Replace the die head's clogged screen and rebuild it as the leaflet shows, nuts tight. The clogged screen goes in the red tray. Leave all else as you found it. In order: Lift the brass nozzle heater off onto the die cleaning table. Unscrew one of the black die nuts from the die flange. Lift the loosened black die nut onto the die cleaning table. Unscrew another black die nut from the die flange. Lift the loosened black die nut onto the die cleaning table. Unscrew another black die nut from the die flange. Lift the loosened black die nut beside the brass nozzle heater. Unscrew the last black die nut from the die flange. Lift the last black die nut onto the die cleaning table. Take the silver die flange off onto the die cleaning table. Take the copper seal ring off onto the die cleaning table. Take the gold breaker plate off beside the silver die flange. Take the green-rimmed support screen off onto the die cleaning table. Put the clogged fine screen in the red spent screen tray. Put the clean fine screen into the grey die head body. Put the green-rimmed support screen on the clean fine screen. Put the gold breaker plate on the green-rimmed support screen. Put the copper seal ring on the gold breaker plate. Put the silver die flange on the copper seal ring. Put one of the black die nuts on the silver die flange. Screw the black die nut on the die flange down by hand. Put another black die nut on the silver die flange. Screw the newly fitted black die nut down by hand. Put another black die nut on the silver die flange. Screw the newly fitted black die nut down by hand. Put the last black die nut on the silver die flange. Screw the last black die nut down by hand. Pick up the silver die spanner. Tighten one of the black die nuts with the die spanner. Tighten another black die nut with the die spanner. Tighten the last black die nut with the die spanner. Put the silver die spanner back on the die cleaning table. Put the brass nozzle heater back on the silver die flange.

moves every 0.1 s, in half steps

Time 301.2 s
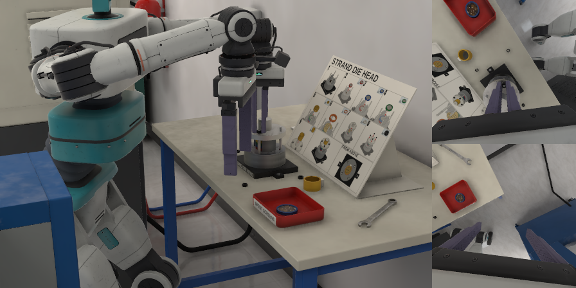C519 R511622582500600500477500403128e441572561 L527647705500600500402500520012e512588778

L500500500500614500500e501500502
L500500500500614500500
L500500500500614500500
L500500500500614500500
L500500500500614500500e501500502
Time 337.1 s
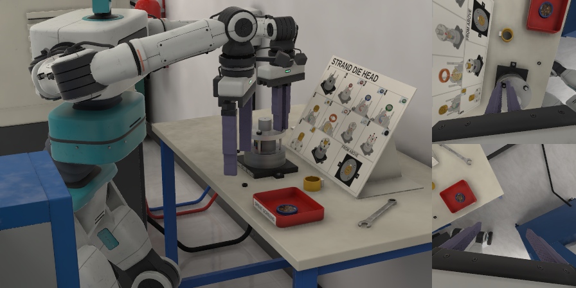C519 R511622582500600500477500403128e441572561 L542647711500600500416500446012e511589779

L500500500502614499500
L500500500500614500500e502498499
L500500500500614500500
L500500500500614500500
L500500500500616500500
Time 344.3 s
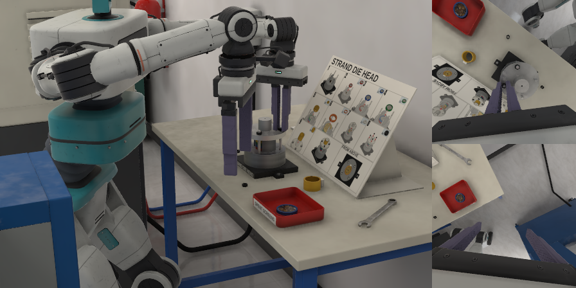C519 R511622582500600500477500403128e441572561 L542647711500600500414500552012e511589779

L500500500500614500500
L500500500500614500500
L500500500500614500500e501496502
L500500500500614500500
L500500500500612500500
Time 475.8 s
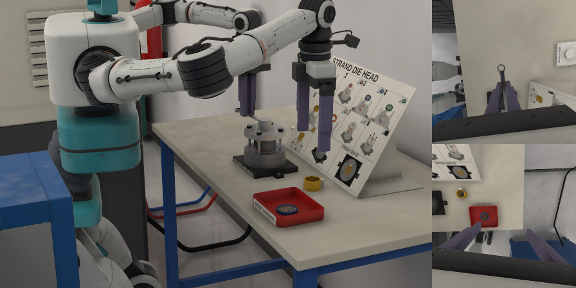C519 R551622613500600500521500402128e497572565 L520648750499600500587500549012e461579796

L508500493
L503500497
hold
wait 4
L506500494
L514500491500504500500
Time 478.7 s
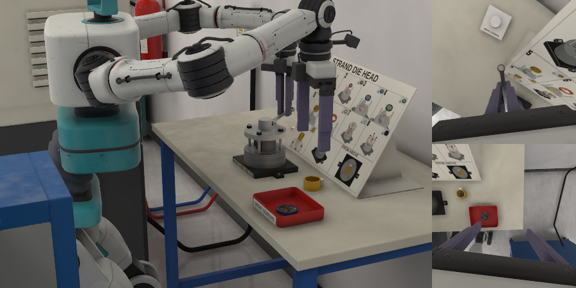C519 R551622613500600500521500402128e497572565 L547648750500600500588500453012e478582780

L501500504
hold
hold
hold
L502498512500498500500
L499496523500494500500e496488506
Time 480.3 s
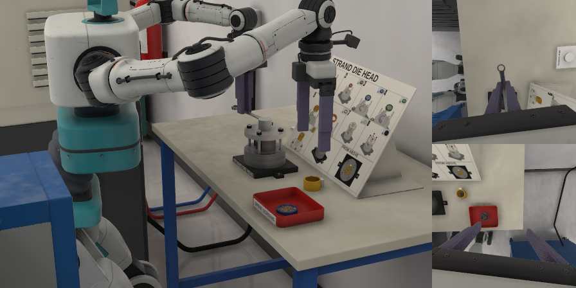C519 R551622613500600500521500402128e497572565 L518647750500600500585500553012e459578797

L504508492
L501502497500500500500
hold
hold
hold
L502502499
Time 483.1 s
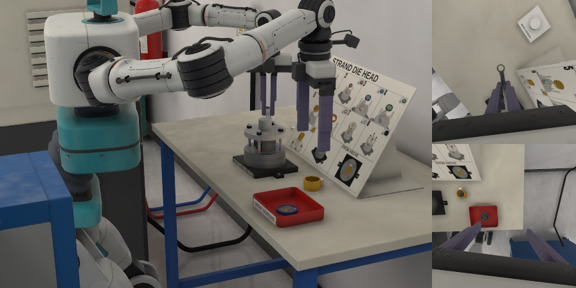C519 R551622613500600500521500402128e497572565 L535649751499600500600501497012e471581788

hold
L524500496501522497500e509496489
L539500496501540497500e522494476
L530500496499530498500
L516500497501512496500
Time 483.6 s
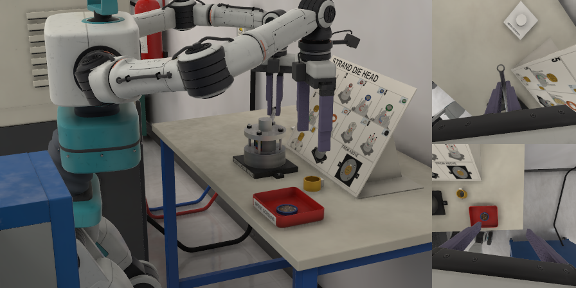C519 R552622613500600500521500402128e497572565 L540649751498600500598502479012e474580785

hold
hold
hold
L525498492499522496500
L539498489499540496500
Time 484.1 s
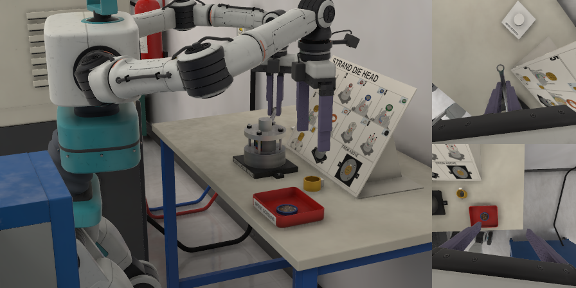C519 R551622613500600500521500402128e497572565 L540649751497600500596503474014e475580784

L541498489500532494500
hold
R506504498 L539498489
hold
hold
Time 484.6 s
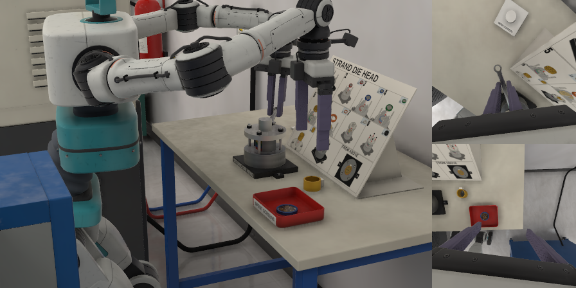C519 R551621613500600500521500402128e497572565 L540649750494600502593507463016e477581781

hold
hold
L539494491
L527494493497492484500
L506494500497466484500
R504504501 L492494503498460486500
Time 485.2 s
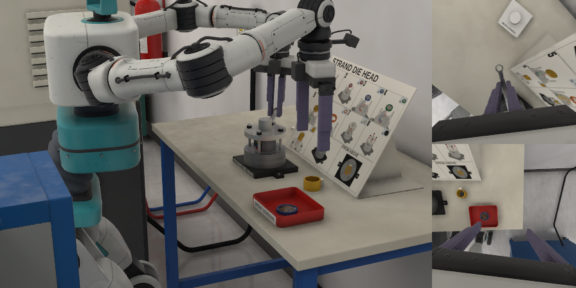C519 R551622613500600500521500402128e497572564 L540649751497600501597503475013e475581784

L492494501498478494500
L496496501
R501500502 L499498511
L498500513499500498500
L498500507
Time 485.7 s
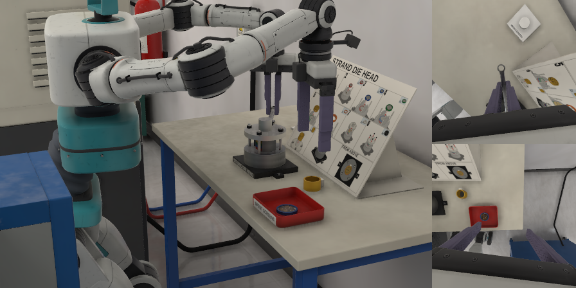C519 R552622613500600500521500402128e497572565 L539649753500600500599500484012e472581787

R499500498 L500500500
hold
hold
hold
L499494511
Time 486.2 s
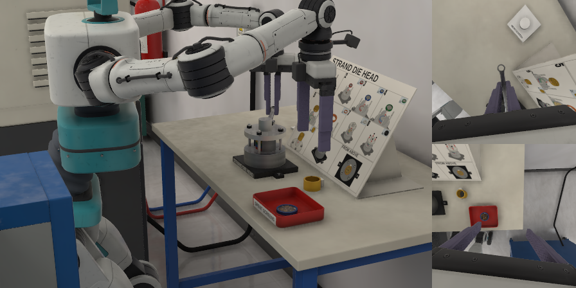C519 R552622613500600500521500402128e497572565 L539649753500600500599500485012e472581787

L498486520e495486504
L499468515
L499452504500502500500
L499450498500510500500
L502458493500524500500
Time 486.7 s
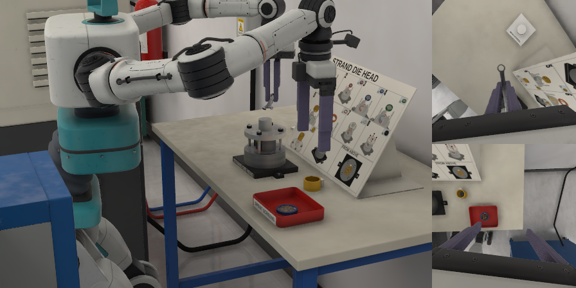C519 R552622613500600500521500402128e497572565 L538638755501600500598499479012e470576788

L507466470501548502500
L515474442501570502500
L522484413500588500500e542490448
L526496393499600498500e548494436
L527500384499604498500e551500424
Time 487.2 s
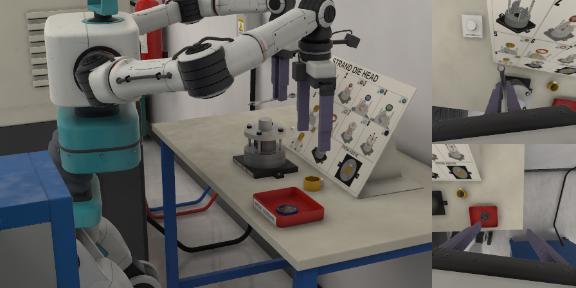C519 R552622613500600500521500402128e497572565 L543634734500600500554500416012e479574776

L529500383499604498500e548502417
L529500383499604498500e542500410
L527500384499604498500
L527500384499604498500
L528500386499604498500
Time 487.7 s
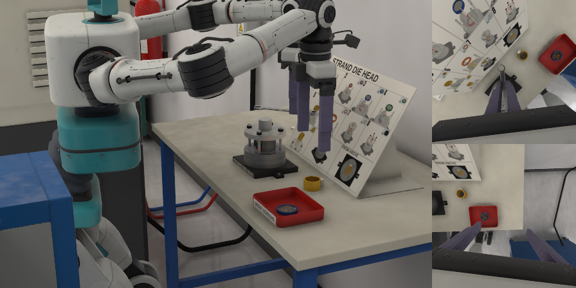C519 R552622613500600500521500402128e497572565 L551634701500600500458499409012e491575749

L526502393499600498500
L523508404499594498500
L519522435501578497500
L510538467501560497500
L505548490499534498500
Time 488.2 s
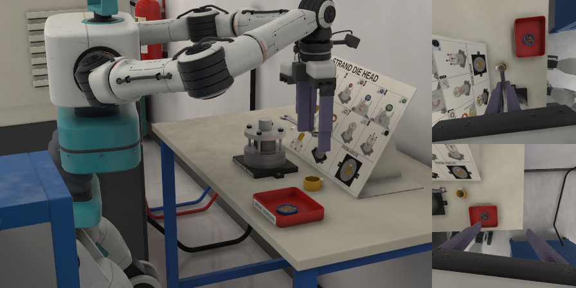C519 R552622613500600500521500402128e497572565 L555640683500600500408500460012e492579723

L502552499e505522509
L498540507e504510520
L493526511e505506528
L495512510e503508522
Le502504506
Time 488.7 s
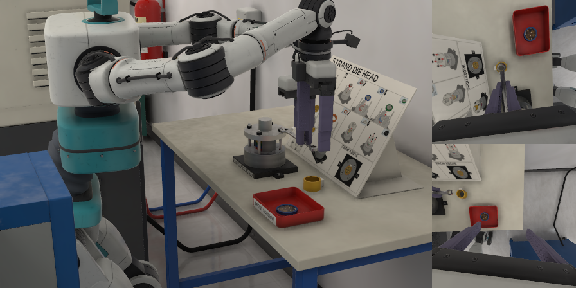C519 R552622613500600500521500402128e497572565 L555648684500600500408500462012e493583728

L498500501
hold
hold
hold
L499502503
L499504504
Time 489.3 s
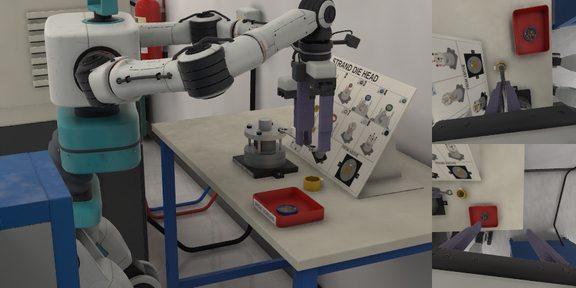C519 R552622613500600500521500402128e497572565 L554648685500600500408500462012e493583728

hold
L499500503
L496500506
L492500509
hold
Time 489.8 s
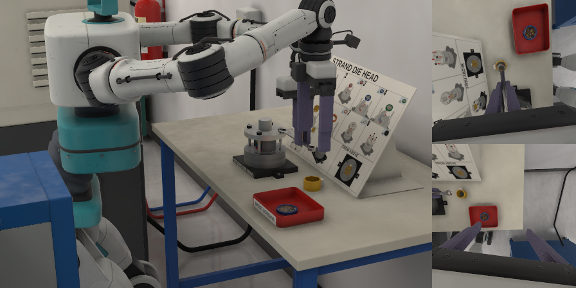C519 R552622613500600500521500402128e497572565 L554649685501600499407500462012e493583731

L496500508
hold
hold
L501500496503502501500
L498498486503510501500
L480496479503528501500
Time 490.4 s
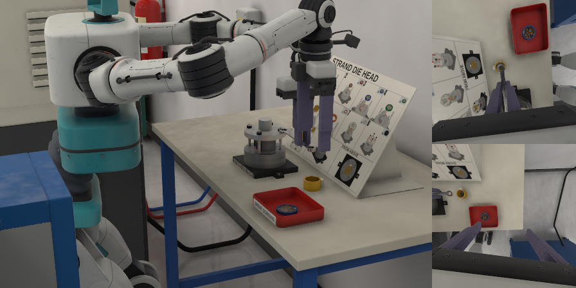C519 R552622613500600500521500402128e497572565 L553649684500600500406500465012e493583729

L462496481500542500500
L463498491498536501500
L473500501498524501500
L486502502501512502500
L496502501
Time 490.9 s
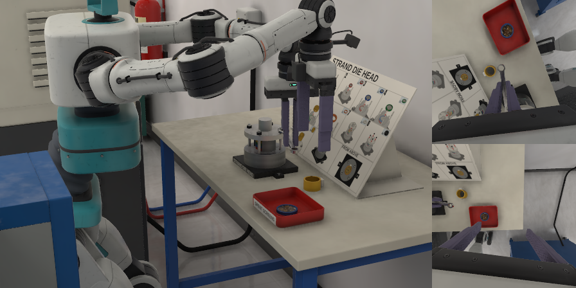C519 R552622613500600500521500402128e497572565 L546648682500600500400500492012e493583736

hold
hold
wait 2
L499500503
L496502508
L495502510
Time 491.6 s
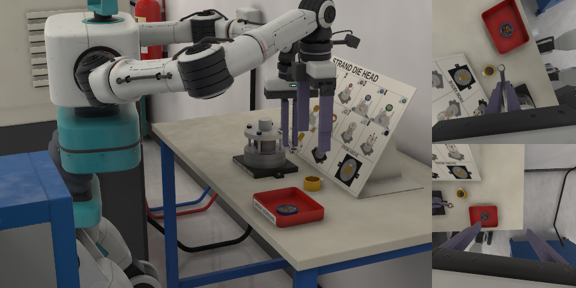C519 R552622613500600500521500402128e497572565 L545649683500600500400500492012e493583737

L497500509
hold
hold
hold
L498500507
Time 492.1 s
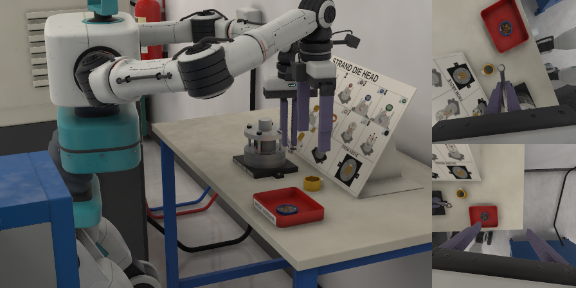C519 R552622613500600500521500402128e497572565 L545649684500600500400500492012e493584738

L494500513
L482500510500514500500e497492524
L470500504500532500500
L459498503500546500500
L454498507501554502500
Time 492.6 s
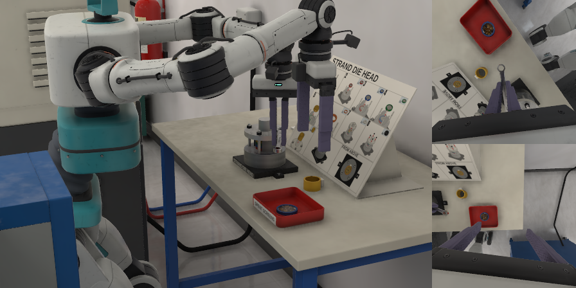C519 R552622613500600500521500402128e497572565 L537649686501600500402501519012e492583745

L451498512501556502500
L451500518501556502500e490494541
L453498524501558502500
L458498526501556502500
L466498526501548502500
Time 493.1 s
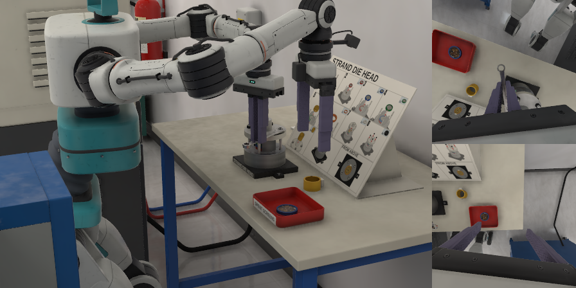C519 R552622613500600500521500402128e497572565 L525649692501600499426501567012e489583758

L474500523503538501500
L485500513503520501500
hold
hold
L501500497500496500500
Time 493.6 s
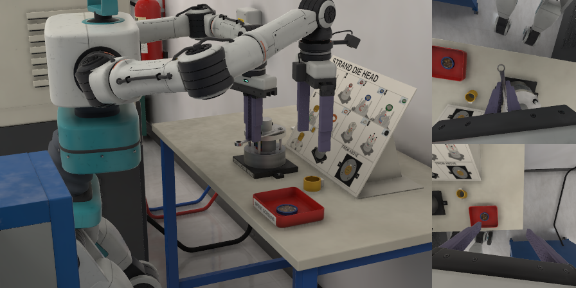C519 R552622613500600500521500402128e497572565 L523649694500600500435500576012e488583761

L504500494500492500500
L501500489
L494500489
L496500493
hold
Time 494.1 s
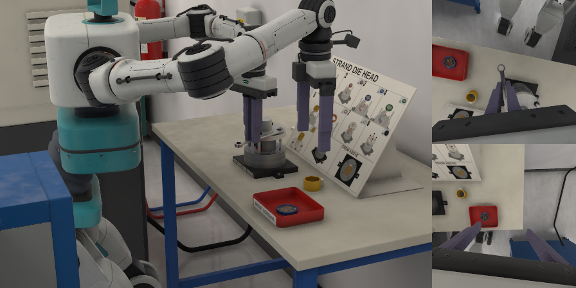C519 R552622613500600500521500402128e497572565 L522649692500600500433500574012e489583759

hold
L494496487500498500500
L492494475500494500500
L510494472500478500500
L534494470500458500500
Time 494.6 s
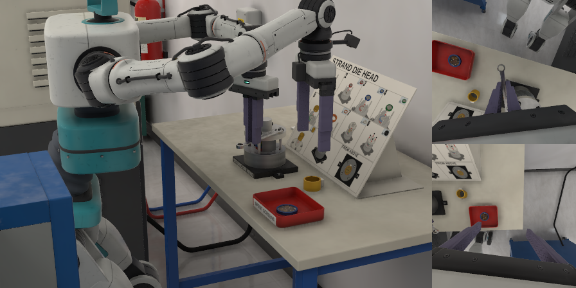C519 R551622613500600500521500402128e497572565 L523648687499600500424500565012e490583755

L558494466500438500500e513490443
L577494466499422498500e512488433
L587496477501414497500
R500500500 L587498490501416497500
L573498499499430496500
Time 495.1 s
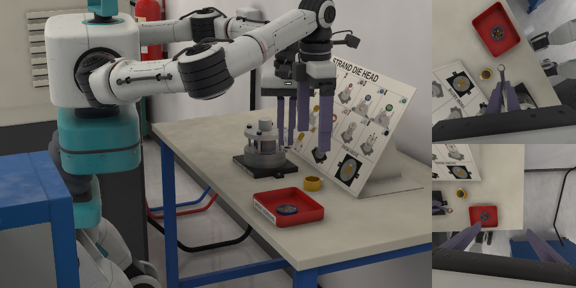C519 R552622613500600500521500402128e497572565 L544647681499600500400499497012e493582736

L554500505499448496500
L531506511501470497500
L510510511501488497500
hold
L499502504500500500500
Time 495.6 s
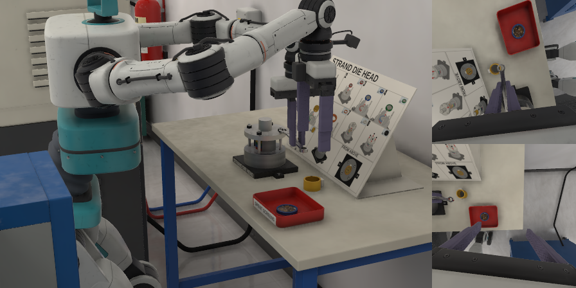C519 R552622613500600500521500402128e497572565 L550648683501600500403501477012e493583732

hold
L500500500
hold
hold
L498500501
L497502503
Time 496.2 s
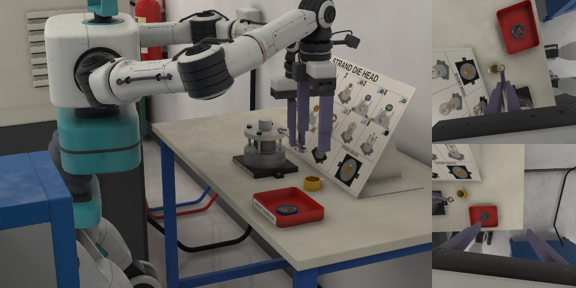C519 R552622613500600500521500402128e497572565 L550648683500600500403500478012e493583732

L497502509
L496500512
L496500508
hold
hold
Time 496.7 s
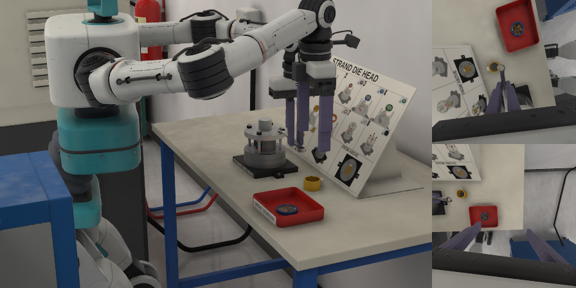C519 R552622613500600500521500402128e497572565 L549649685500600500403500477012e493583735

L496500506
L489500512500504500500
L481498506500516500500
L472498499501530502500e497494522
L463500497501542502500e496490527
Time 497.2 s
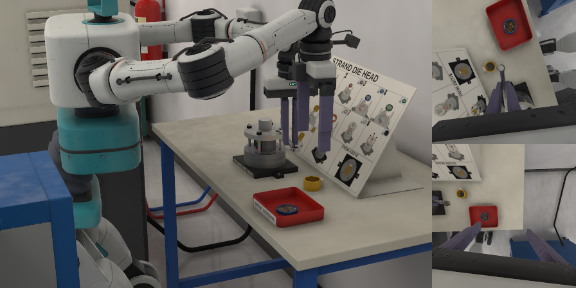C519 R552622613500600500521500402128e497572565 L545649686501600500401500490012e493583740

L456500500501550502500
L453500505501552502500
L454498509501552502500
L454498515501552502500
L456500519501554502500
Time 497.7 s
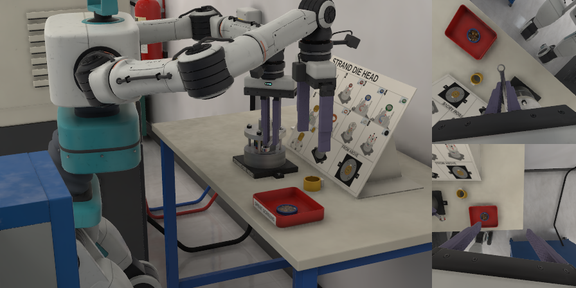C519 R552622613500600500521500402128e497572565 L532649687501600499408501539012e491583751

L459500524501554502500
L462500525503550501500e489492535
L470500525503544501500
L478500522501536502500
L487498513501520502500
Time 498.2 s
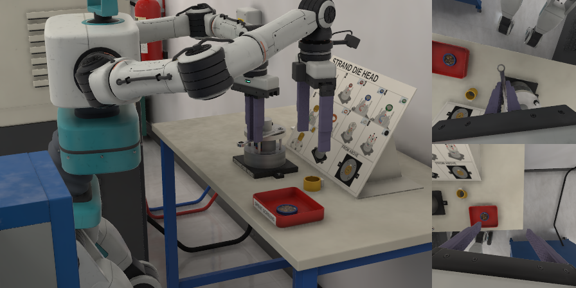C519 R551622613500600500521500402128e497573565 L523649694500600499434501575012e488583761

hold
hold
L500500500
hold
hold
L503500497500494500500
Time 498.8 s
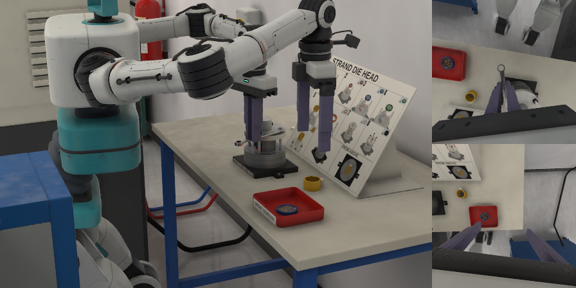C519 R552622613500600500521500402128e497572565 L523649694500600500436500577012e488582761

L504500494500490500500
L499500490
L494500487
hold
hold
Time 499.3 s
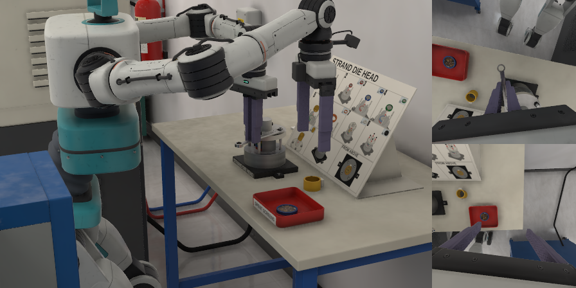C519 R552622613500600500521500402128e497572565 L522649692500600500433500574012e489583759

hold
L494496489499498498500
L492494477499494498500
L509494470500478500500
L534496468500458500500
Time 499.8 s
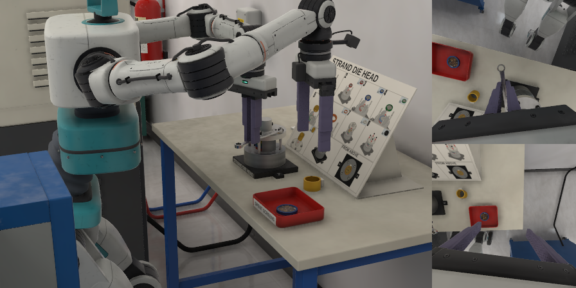C519 R551622613500600500521500402128e497572565 L522648688500600500427500568012e490582755

L559494468500436500500
L576494469500422500500e513490430
L585494476499416498500
L589496488501416496500
L575500498499430498500
